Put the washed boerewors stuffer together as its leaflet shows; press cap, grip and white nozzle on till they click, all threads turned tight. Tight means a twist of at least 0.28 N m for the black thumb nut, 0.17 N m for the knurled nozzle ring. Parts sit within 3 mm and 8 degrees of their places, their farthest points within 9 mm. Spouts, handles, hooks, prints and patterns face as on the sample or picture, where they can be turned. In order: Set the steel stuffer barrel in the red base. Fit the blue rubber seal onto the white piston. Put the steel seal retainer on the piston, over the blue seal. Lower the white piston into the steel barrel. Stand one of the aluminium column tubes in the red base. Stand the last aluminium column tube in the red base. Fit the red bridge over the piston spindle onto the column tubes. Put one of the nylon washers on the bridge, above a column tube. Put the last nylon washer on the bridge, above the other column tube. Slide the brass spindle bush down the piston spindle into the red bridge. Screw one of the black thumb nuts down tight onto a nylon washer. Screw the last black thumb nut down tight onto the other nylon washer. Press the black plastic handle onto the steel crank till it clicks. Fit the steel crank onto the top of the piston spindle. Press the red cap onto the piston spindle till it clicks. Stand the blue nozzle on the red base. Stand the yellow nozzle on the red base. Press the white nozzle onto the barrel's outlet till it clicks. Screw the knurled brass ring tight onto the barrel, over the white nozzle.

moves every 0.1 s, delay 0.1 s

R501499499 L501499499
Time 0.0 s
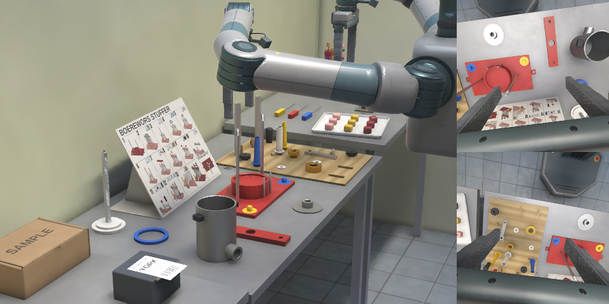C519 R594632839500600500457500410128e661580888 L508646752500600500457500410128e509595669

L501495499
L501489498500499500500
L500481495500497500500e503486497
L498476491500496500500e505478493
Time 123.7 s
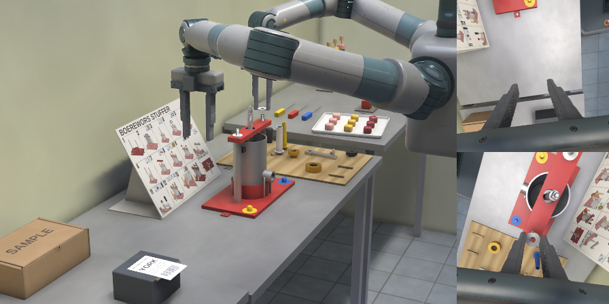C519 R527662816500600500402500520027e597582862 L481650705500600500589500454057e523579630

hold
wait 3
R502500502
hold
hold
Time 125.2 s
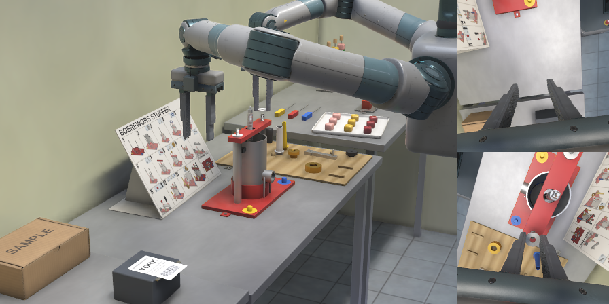C519 R527662816500600500402500520027e598582863 L481650705500600500589500454057e523579630

R502505500
R501506500
R501506500
R501506500
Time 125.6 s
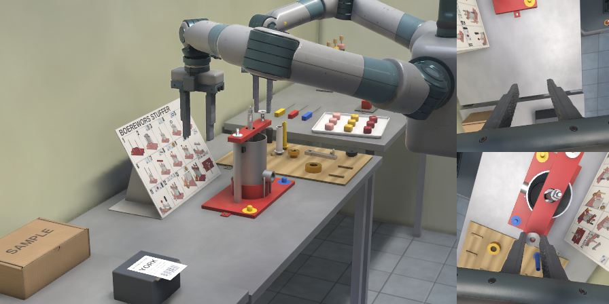C519 R527664816500600500402500520027e597583863 L481650705500600500589500454057e523579630

R502506500
R502506500
R502506500
R501506500
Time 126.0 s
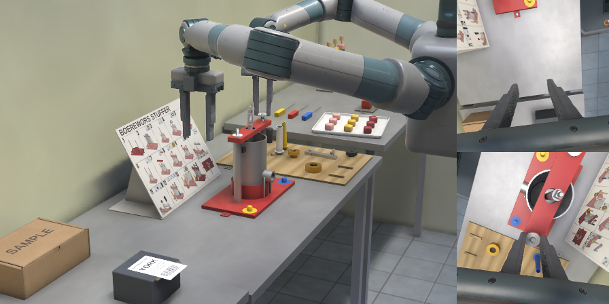C519 R527666816500600500402500520027e597585863 L481650705500600500589500454057e523579630

R501506501
R501506501
R501506501
R502505500
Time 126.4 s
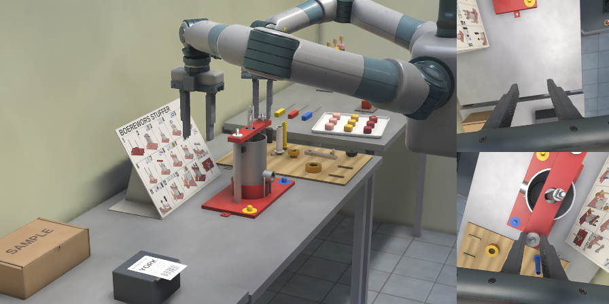C519 R527669816500600500402500520027e597586863 L481650705500600500589500454057e523579630

R502504500
R502504500
hold
hold
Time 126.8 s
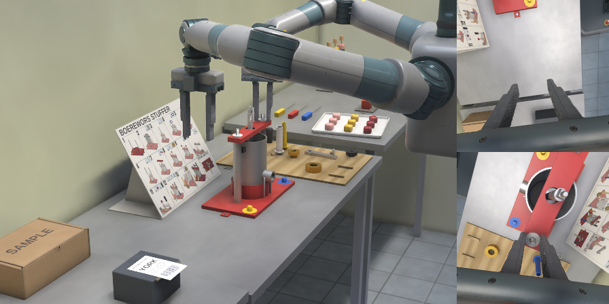C519 R527670816500600500402500520027e596587863 L481650705500600500589500454057e523579630

hold
R501500501500501501513
hold
R501500501500500500500
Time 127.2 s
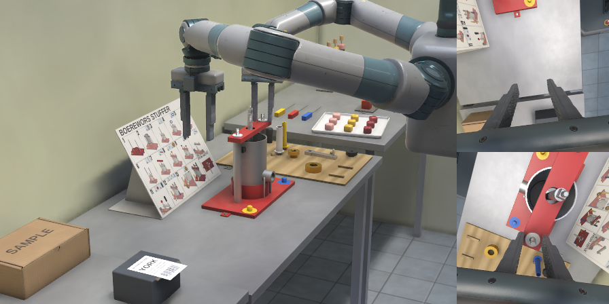C519 R527671816500600500402500521040e597587863 L481650705500600500589500454057e523579630

hold
hold
hold
R502494500500502500500
R502487501500504500521
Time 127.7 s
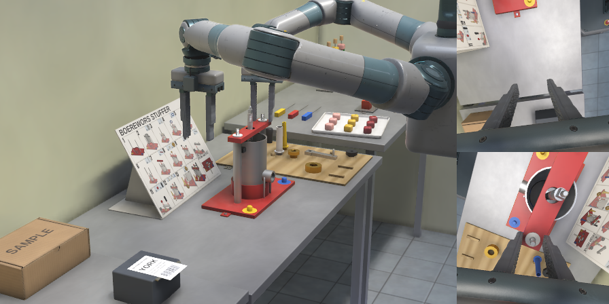C519 R527671816500600500402500520040e596587863 L481650705500600500589500454057e523579630

R504477505500508501500
R507472511500511501500e510483503
R512477522500514500500
R517487533500517500500
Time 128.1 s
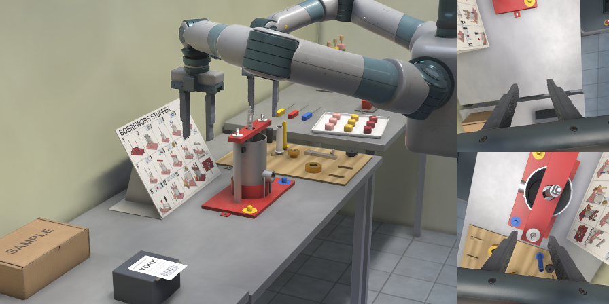C519 R528665817500600500404500528061e599584864 L481650705500600500589500454057e523579630

R522499546500520500500
R526507554500522500500
R529512560500523500500
R530513561500523500500e541509527
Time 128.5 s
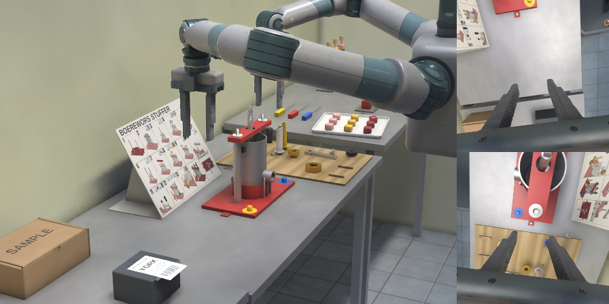C519 R534663830500600500412500548061e608583871 L481650705500600500589500454057e523579630

R531513562500523500500e541510525
R531513562500524500500e540509522
R530515561500524500500
R529518559501524500500
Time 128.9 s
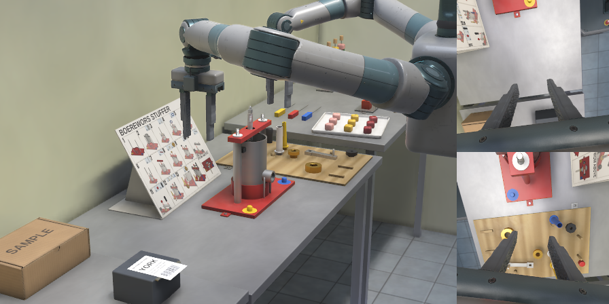C519 R544668851500600500428500569061e623586880 L481650705500600500589500454057e523579630

R528524556501524500500
R526529551500524500500
R523537545500524500500
R520545539500524500500e514522508
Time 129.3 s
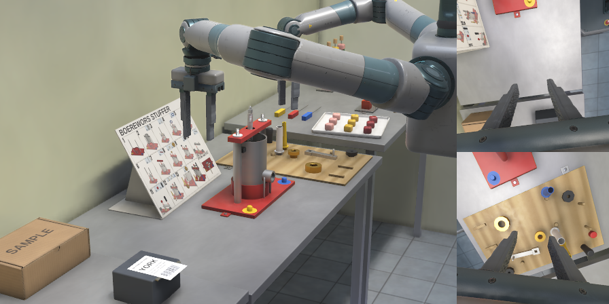C519 R553675870500600500450500586061e635591886 L481649705500600500589500454057e523579630

R516553531501523500500e505522505
R512559524501522500500
R508560515501520500500
R505557508500517500500
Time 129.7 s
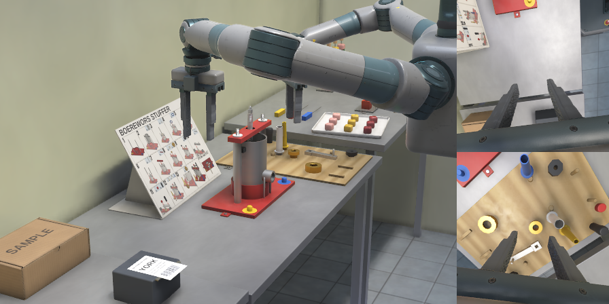C519 R558692881500600500475500597061e639598888 L481650705500600500589500454057e523580630

R502545503500512500500
R502531501500508501500
R501516500
R501507499501502501500
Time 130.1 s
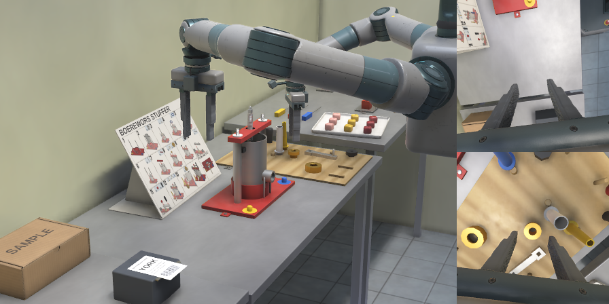C519 R559708883501600500491500600061e637606889 L481650705500600500589500454057e523580630

hold
hold
hold
hold
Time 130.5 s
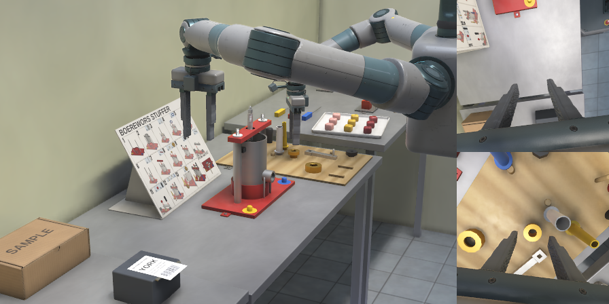C519 R559710883500600501492499600061e637607889 L481649705500600500589500454057e523580630

hold
R501498499
R500498498
hold
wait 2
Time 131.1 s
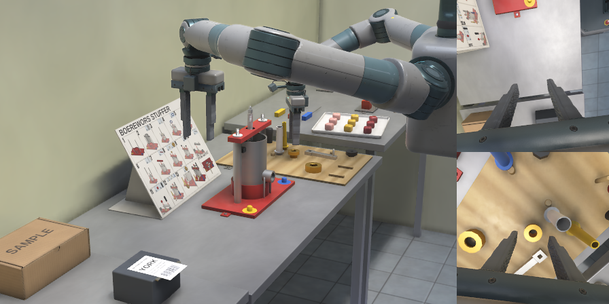C519 R559710883500600501492499600061e637607889 L481650705500600500589500454057e523580630

hold
R501505500
R501513500
R501522500
R501527500
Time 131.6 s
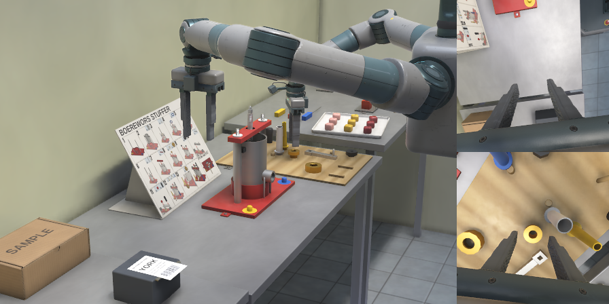C519 R559713883500600501492499600061e636608888 L481650705500600500589500454057e523580630

R501524499
R501518499
R501509500500500500500
hold
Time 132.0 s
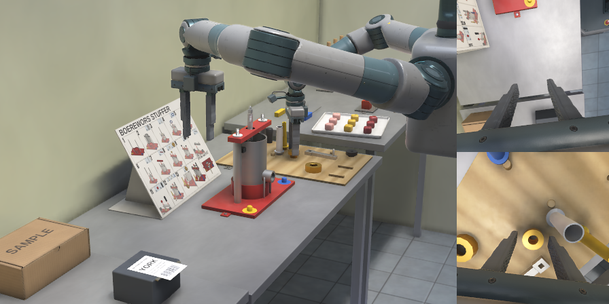C519 R559721883500600500492500600061e634612888 L481650705500600500589500454057e523580630

hold
R500499499500500500460
R501499499500500500460
R501499499500500500460
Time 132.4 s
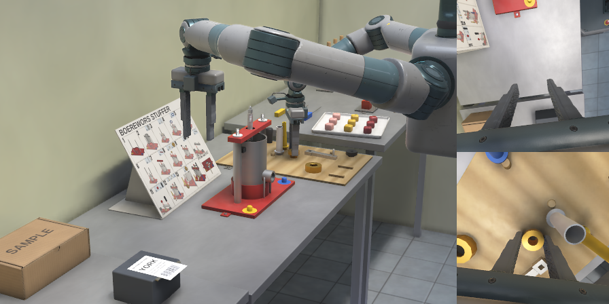C519 R559721883500600500492500600041e634613888 L481650705500600500589500454057e523580630

R501499500500500500490
R501499500500500500490
R501499500500500500490
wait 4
R501492499e498495500
R501484499e499490500 Le498499504
R499467498
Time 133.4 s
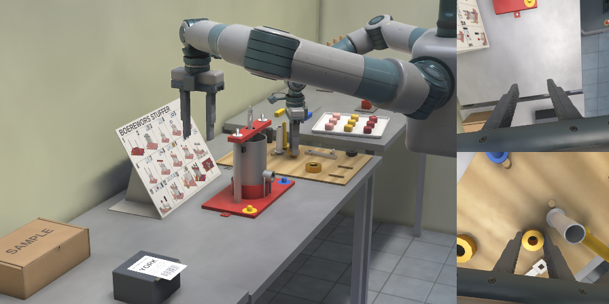C519 R559720883500600500492500600041e634613888 L481649705500600500589500454057e523579630

R498452494
R495439488
R492435479
R487437470e491469494
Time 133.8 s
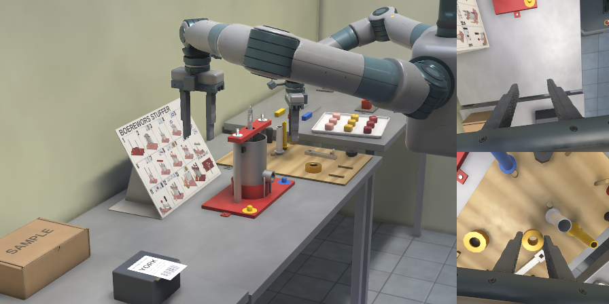C519 R558705881500600500492500600041e636606888 L481649705500600500589500454057e523579630

R482441461e483470491
R478448453e474471487
R476454447500501500500
R475458444
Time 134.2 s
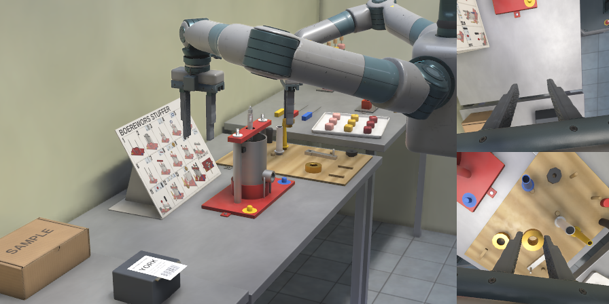C519 R552686868500600500492500600041e633596886 L481650705500600500589500454057e523579631

R475459443
R474459443
R475460443e461476474
R474460443e460475471
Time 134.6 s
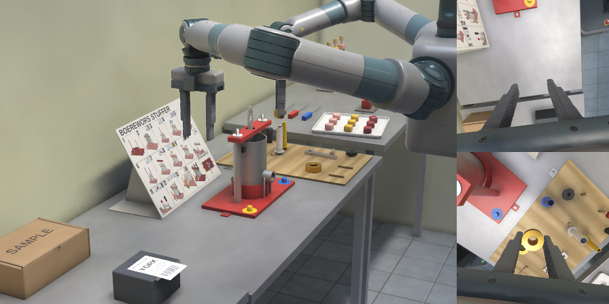C519 R543673849500600501493499600041e622588880 L481650705500600500589500454057e523579631

R475460443e461475469
R474460443499501500500e462476467
R475460444
R474460444
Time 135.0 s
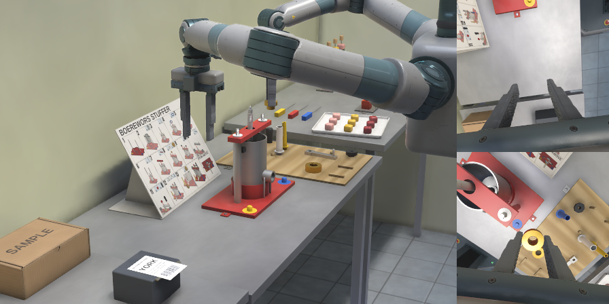C519 R534660831501600500494500600041e610579871 L481650705500600500589500454057e523579630

R475460444
R475461443500500500500
R476461444
R477467449
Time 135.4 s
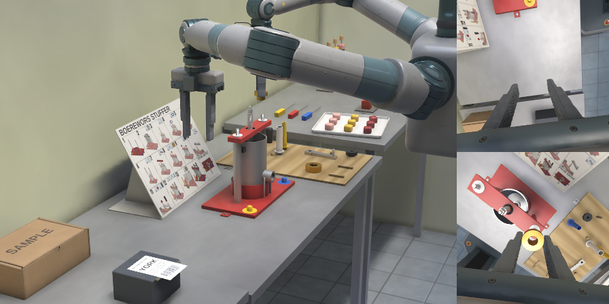C519 R525647812501600500494500600041e598572858 L481650705500600500589500454057e523579630

R481476456500501500500
R486493467
R491509478
R495518488e488508490
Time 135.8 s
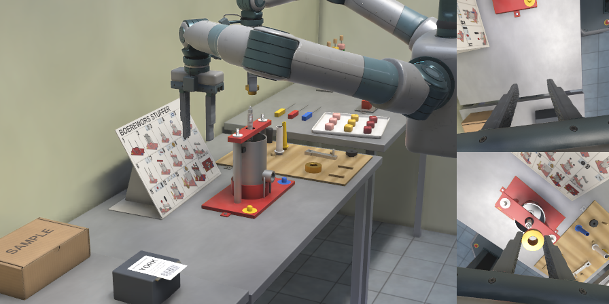C519 R518641798501600501495500600041e589568846 L481650705500600500589500454057e523579630

R498520495
R501514498
hold
R502501500
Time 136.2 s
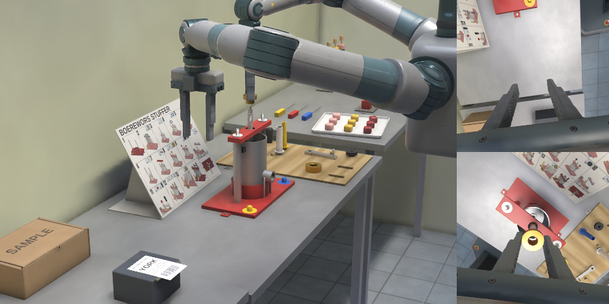C519 R517647796501600500495500600041e586570844 L481650705500600500589500454057e523579631

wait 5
R502498501
hold
hold
R502500501
R502501501
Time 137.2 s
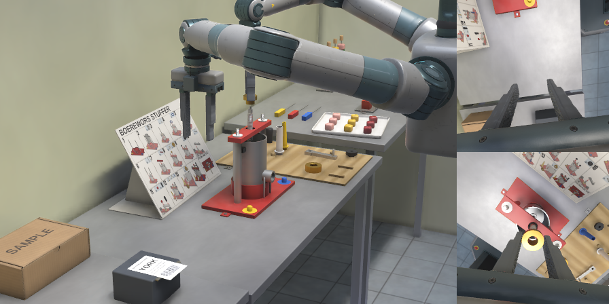C519 R517647796501600500495500600041e586570844 L481650705500600500589500454057e523579630

R502502501
R502503501
R502505501
R502506500
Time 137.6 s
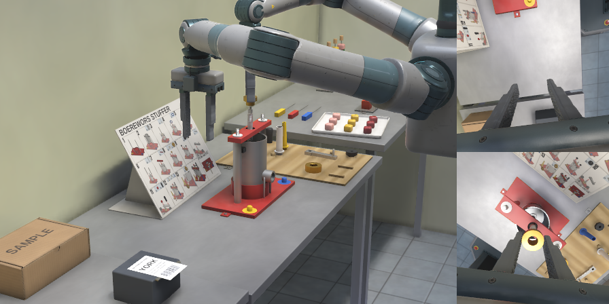C519 R517649796501600500495500600041e586570844 L481650705500600500589500454057e523579630

R501506500
R501505500
R502505501
R502506501
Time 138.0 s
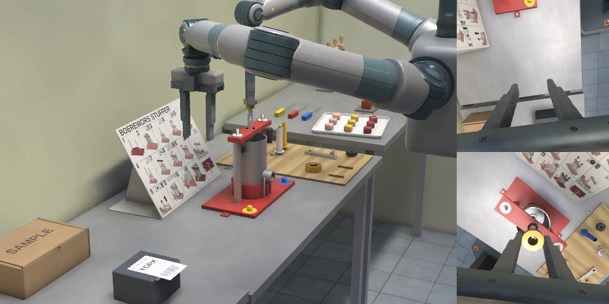C519 R517651796501600500495500600041e586572844 L481650705500600500589500454057e523579630

R502506501500500501500
R502505500
R502504500
R502503500
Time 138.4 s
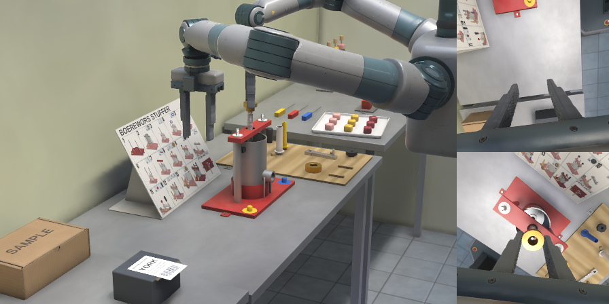C519 R517653796500600500495500600041e586573845 L481650705500600500589500454057e523579630

R501502500
hold
hold
R502499501
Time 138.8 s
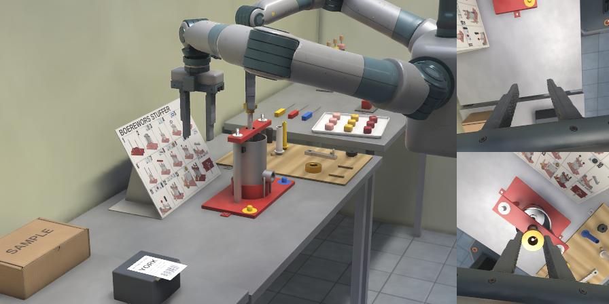C519 R517654796500600500495500600041e586573845 L481650705500600500589500454057e523579630

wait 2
R502504500
R502510500
R502519500
R502525501
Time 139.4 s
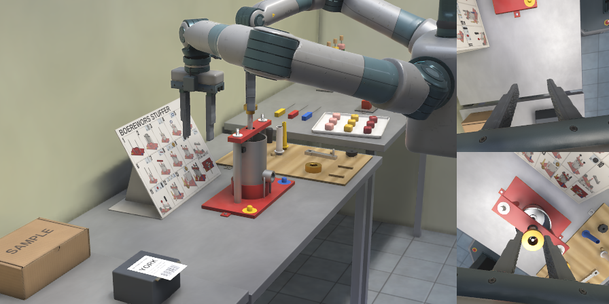C519 R517656796500600500495500600041e585574845 L481650705500600500589500454057e523579630

R502525501
R502521500
R502512501
hold
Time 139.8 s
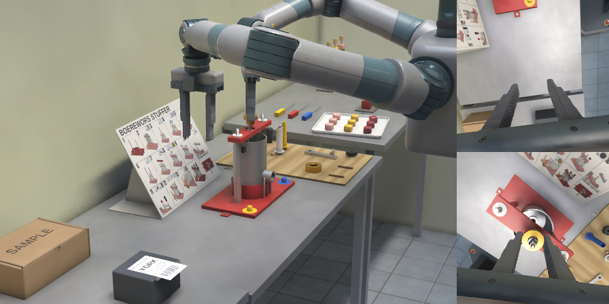C519 R517664796500600500495500600041e584578846 L481650705500600500589500454057e523579630

hold
hold
hold
R502501501
R502502500
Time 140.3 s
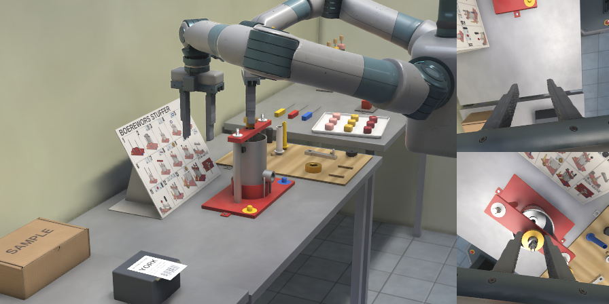C519 R517665796500600500495500600041e584579846 L481650705500600500589500454057e523579630

R502504500
R502505500500499499500
R502506501
R502506501
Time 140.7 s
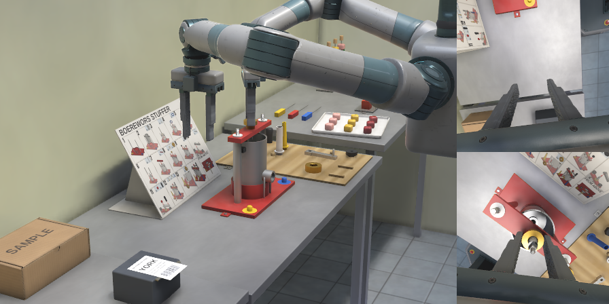C519 R517667796501600500495500600041e584580846 L481650705500600500589500454057e523579630

R502506501500500500500
R502505501
R502505501
hold
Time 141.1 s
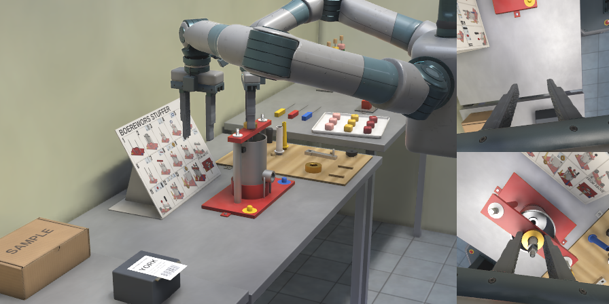C519 R517669796501600500494500600041e583582846 L481650705500600500589500454057e523579630

R502502500
hold
hold
hold
R502500501500500500512
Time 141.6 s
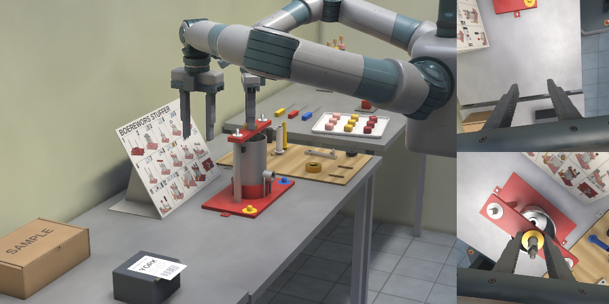C519 R517670796501600500495500600041e583582846 L481650705500600500589500454057e523579630

hold
hold
hold
hold
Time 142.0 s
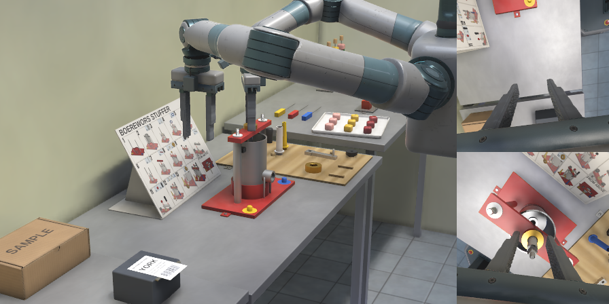C519 R517671796501600500495500600053e583582846 L481650705500600500589500454057e523579630

hold
R501493500500499500500
R502485500500497500500
R502470501500495500500
R502458503500491500500e506480497
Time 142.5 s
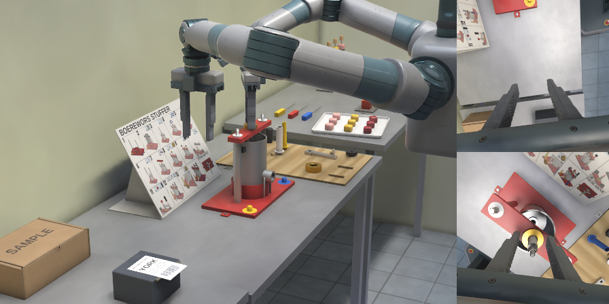C519 R517668796501600500493500600053e583581846 L481650705500600500589500454057e523579630

R501449508500488500500
R501447514500484500507
R501456523500482500500
R501471533500480500500
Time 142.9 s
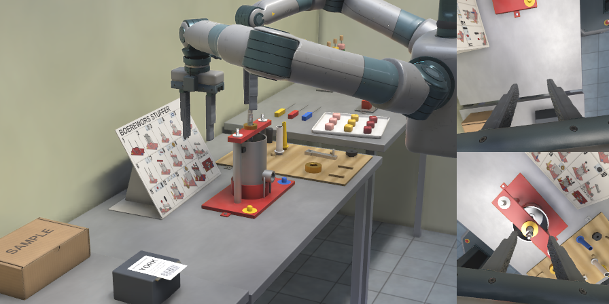C519 R517652799501600500478500598060e586574846 L481650705500600500589500454057e523579630

R501491543500479500500
R500507551500479500500
R500522556500479500500
R500531557500480500500
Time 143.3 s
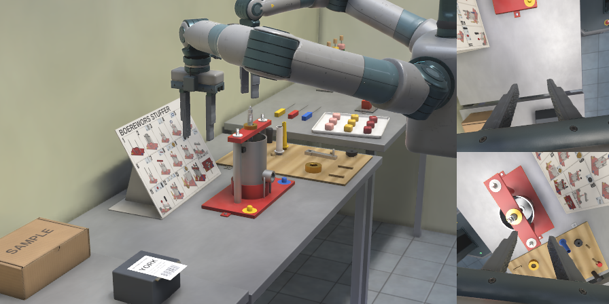C519 R517649813501600500456500590060e591575852 L481650705500600500589500454057e523579631

R500537557500481500500
R500539556500482500500
R500539556500483501500e509528519
R501540556500483501500
